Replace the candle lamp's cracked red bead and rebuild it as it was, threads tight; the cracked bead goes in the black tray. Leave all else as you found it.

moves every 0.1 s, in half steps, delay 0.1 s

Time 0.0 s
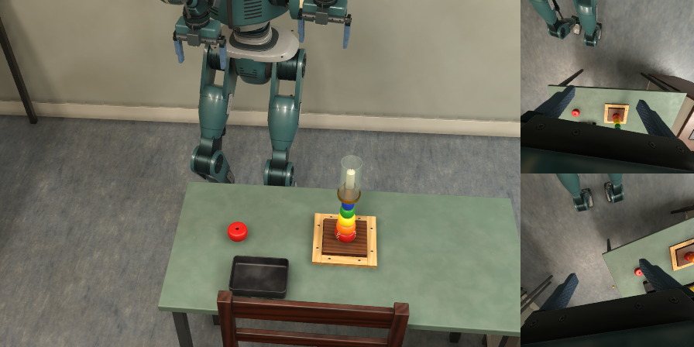C546 R452769618500600500596500473110e390726658 L534765631500600501596500472110e595719674

hold
B500501500
B501503501
B503507502
B505511503
B506515503
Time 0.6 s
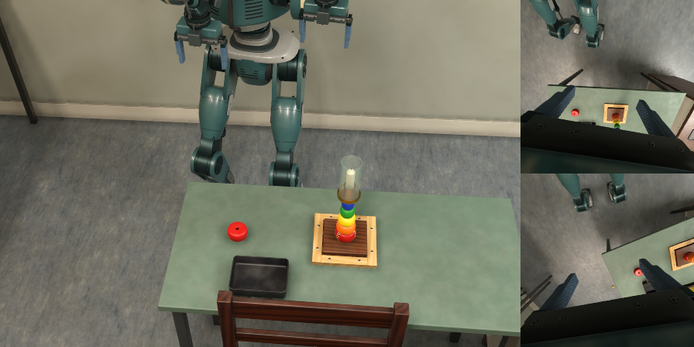C546 R454768617500600500596500474110e392726656 L536765630501600501596500473110e597719673

B507518504
B508521505
B510524507
B511527507
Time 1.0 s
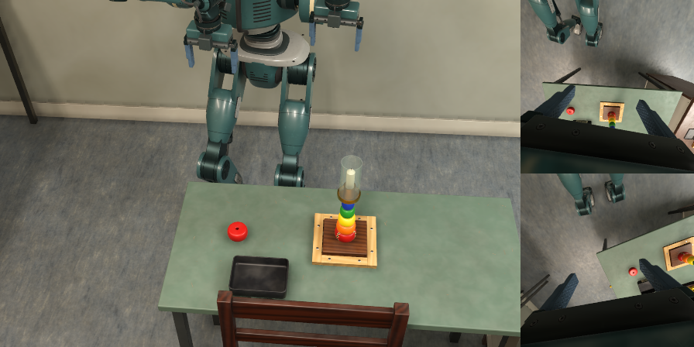C546 R462768611500600500597500475110e401726649 L544765625501600501597500474110e606719669

B512530507
B512532508
B513534509
B514535509
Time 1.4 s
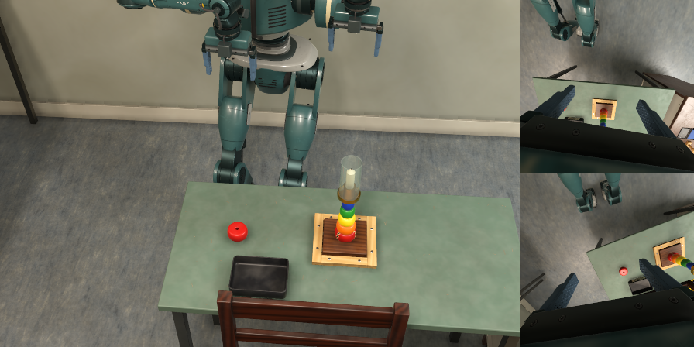C546 R476769602500600500597500477110e414726639 L558765619500600501597500476110e618719663

B515537509
B515538510
B515539510
B515540510
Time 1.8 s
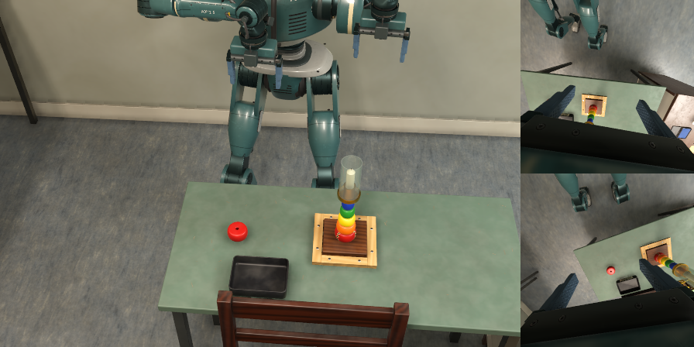C546 R490769593500600500598500480110e426726629 L572765611500600501598500479110e630719658

B516540510
B516540510
B515539510
B515538509
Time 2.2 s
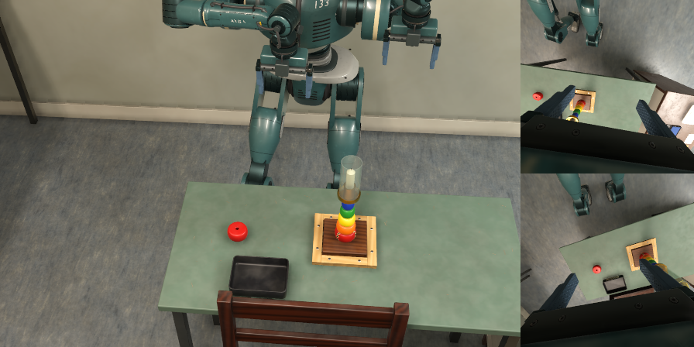C546 R511769581500600500599500483110e448726614 L592765602500600501598500482110e650719651

B514537509
B514536509
B513534509
B513532508
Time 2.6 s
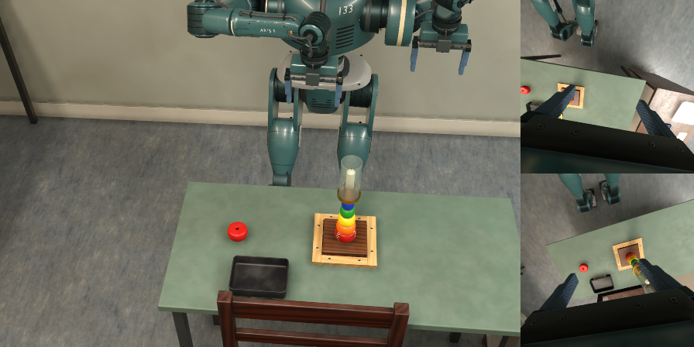C546 R529769572500600500599500486110e464726603 L609765595500600501599500485110e665719645

B512529507
B511526507
B509524506
B508521505
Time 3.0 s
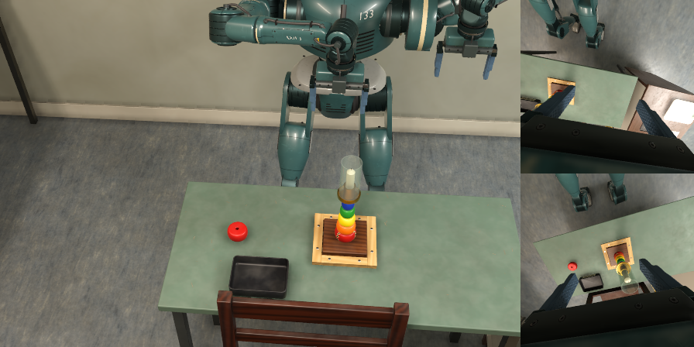C546 R541769566500600500599500487110e474726597 L621765591500600501599500487110e674719642

B507518504
B506515504
B504511503
B503507502
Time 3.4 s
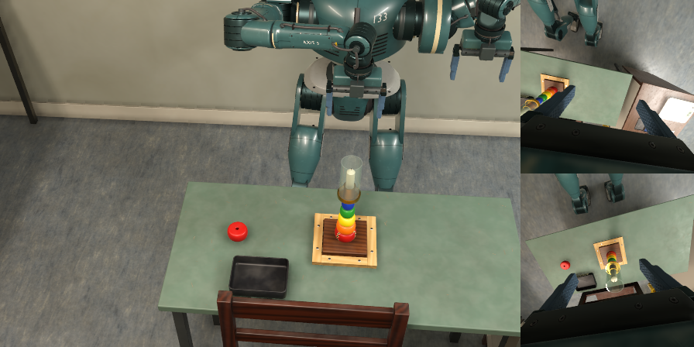C546 R550769562500600500599500489110e482726592 L629765588500600501599500488110e682719640

B502503501
hold
hold
hold
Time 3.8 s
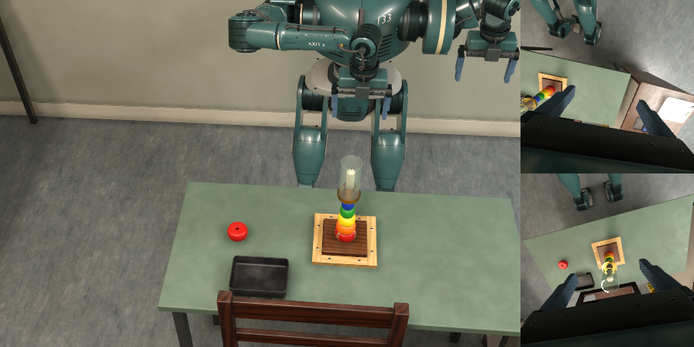C546 R552769560500600500599500489110e484726590 L631765587500600501599500488110e684719639

hold
hold
E497500
E479500
E449500
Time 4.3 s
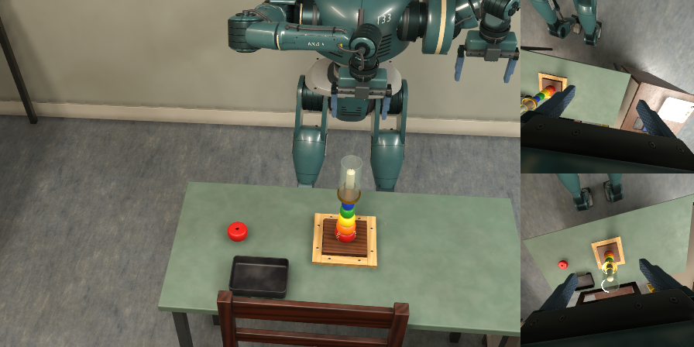C546 R552769561500600500599500489110e484726590 L631765587500600501599500488110e684719639

E416500
E392500
E386500
E400500
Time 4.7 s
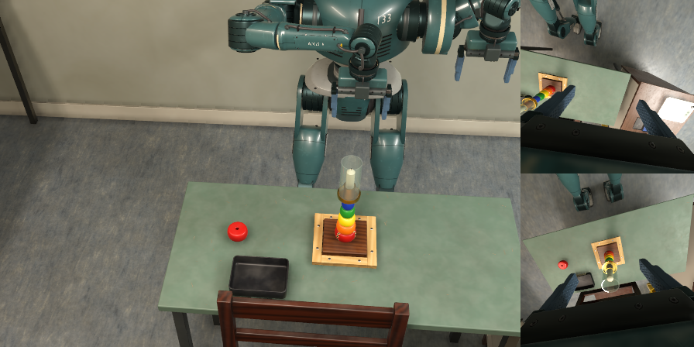C546 R552769561500600500599500489110e484726590 L631765587500600501599500488110e684719639

E431500
hold
hold
hold
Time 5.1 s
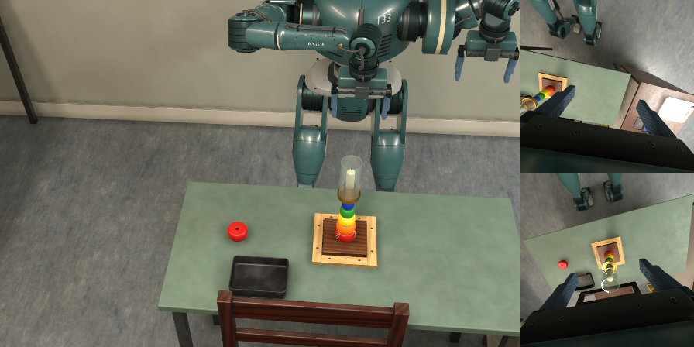C546 R552769561500600500599500489110e484726590 L631765587500600501599500488110e684719639

hold
hold
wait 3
L504500498500498502500
L509500495498496504500
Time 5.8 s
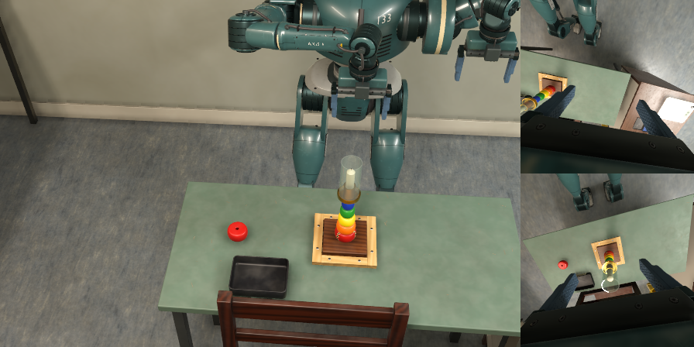C546 R552769561500600500599500489110e484726590 L631765587500600501599500489110e684719639

L515500492497494508500e511520509
L519502490497490510500e515526512
L523504487497488512500e519534512
L527508485498488514500e521544510
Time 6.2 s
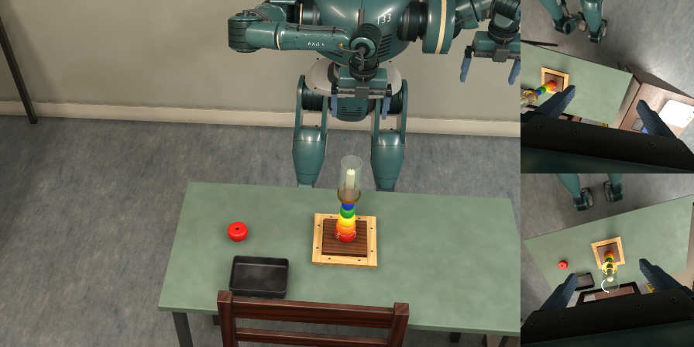C546 R552768561500600500599500489110e484726590 L634765585494600499600506494110e687723641

L526512483498488518500e523552510
L526516479498488518500e523558504
L523520475498488520500e522564498
L519526474500490522500e519570490
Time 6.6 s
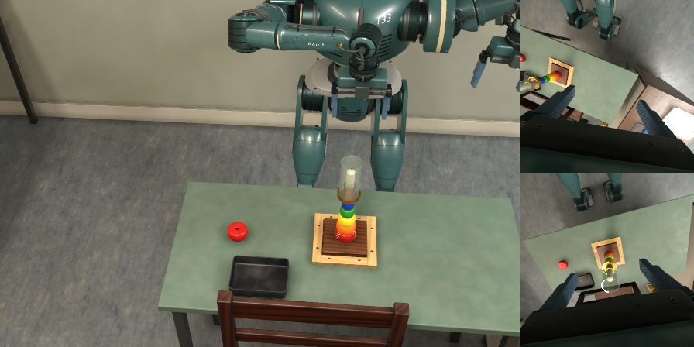C546 R552769561500600500599500489110e484727590 L640768581481598496598519503110e691734642

L513530470500492522500e514572480
L502534466502496520500e511574469
L492536461502500518500e505568457
L481538456504502518500e498566448
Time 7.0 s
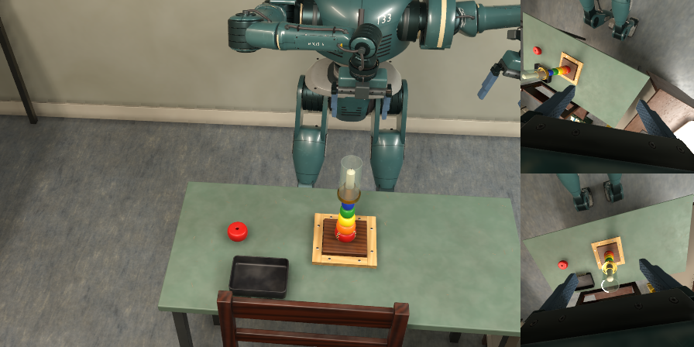C546 R552768561500600500599500489110e484727590 L642774574465594496593535508110e695749638

Re500500500 L469538455506506513500e491560437
L457536452505510509500e484550425
L446528452502514504500e477534420
L440526452504516500500e471524419
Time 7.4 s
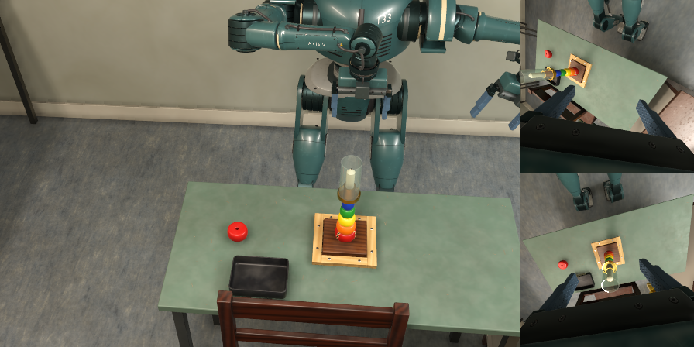C546 R552769561500600500599500489110e484727590 L633782563456590502590544503110e691764621

L439520454502516496500e465510417
L437516459501516490500e459498418
L437510461498516486500e457488424
L442504464496516482500e456476430
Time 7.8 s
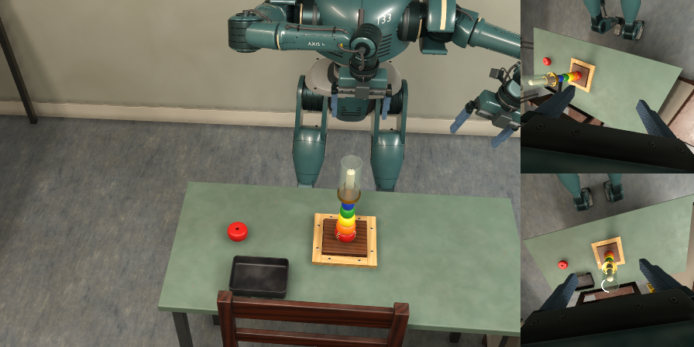C546 R552768561500600500599500489110e484726590 L620786554463592508592538492110e683764603

L448500468496516478500e457464436
Re502502500 L455496471493514477500e456458445
L461494472493512477500e459458456
L469492475492508479500e460458462
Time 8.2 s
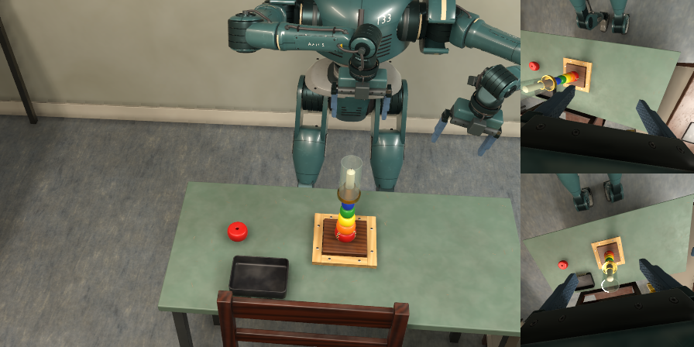C546 R552769561500600500599500489110e484727590 L610786547480598508596522481110e673755591

L477490476492506479500e465456472
L482490480492506481500e467462475
L486490483492504483500e472470481
L491492487494502485500e479472488
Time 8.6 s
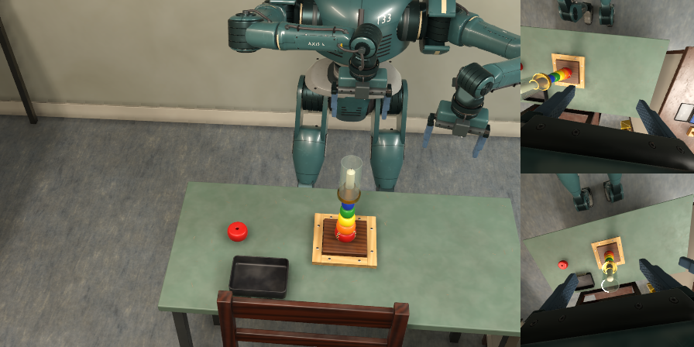C546 R552768561500600500599500489110e484726590 L605784543494600503597506476110e666747586

L495492491495502489500e483478492
L497494494e492488497
L500498498498500498500
hold
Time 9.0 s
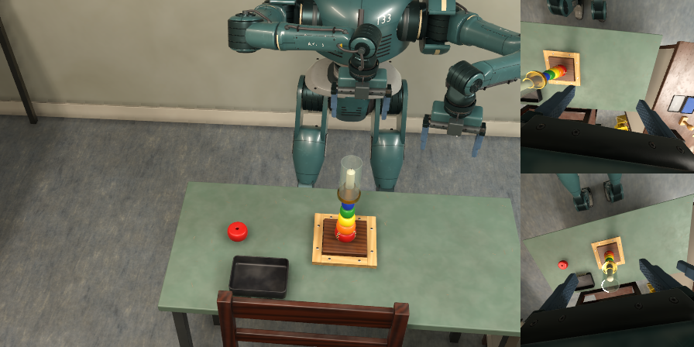C546 R552769561500600500599500489110e484727590 L605783541500600500597500475110e664744584

L500500500
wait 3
R502502498498500500500
R508506495494498499500
R513510491490498497500
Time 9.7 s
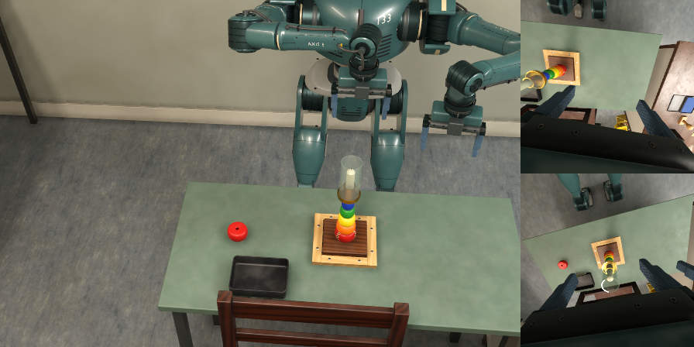C546 R552769560500600498599500489110e484727590 L605783541500600500597500475110e664744585

R517512486487500495500e499512494
R522514479483500492500e497516492
R529512471478502486500e495518492
R536506460475504479500
